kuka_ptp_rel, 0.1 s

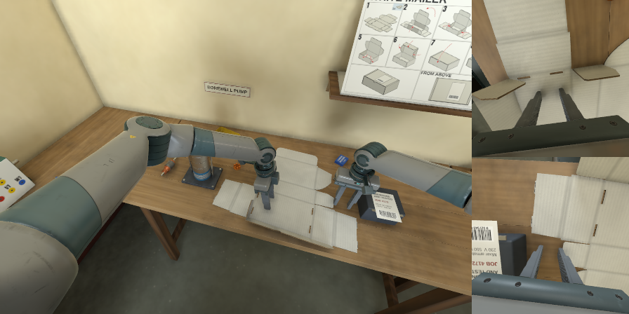R joints 66 43 -88 81 74 -74 53, 645 -334 18, 0 -2 -100, 22 97 -2, 38. L joints 75 9 -106 74 88 -59 -37, 615 -51 17, -4 -19 -98, 98 -22 0, 46. Torso joints 781. Base. Camera 132 9 729, 70 10 -71, 15 -99 0

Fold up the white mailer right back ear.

R: PTP_REL {A1 0.66, A2 -0.04, A3 -0.25, A4 0.38, A5 0.36, A6 -0.38, A7 0.37}
R: GRIP(40.0)
L: PTP_REL {A1 -0.05, A2 0.03, A3 0.01, A4 -0.13, A5 0.04, A6 0.02, A7 -0.17}
